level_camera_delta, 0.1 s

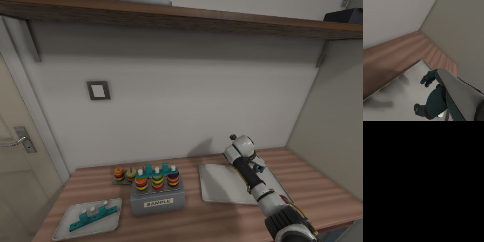R 384 563 563, -1 100 0, 97 1 26, 52, tips 15 13 124, 24 80 125, 6 80 125, -10 40 66, -21 39 59. Base. Camera 622, 2 44 90, 100 -4 0

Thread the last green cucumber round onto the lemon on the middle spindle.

R529517495500508499499t500500500i500501500m500501500r500500500l500500500 B500500500
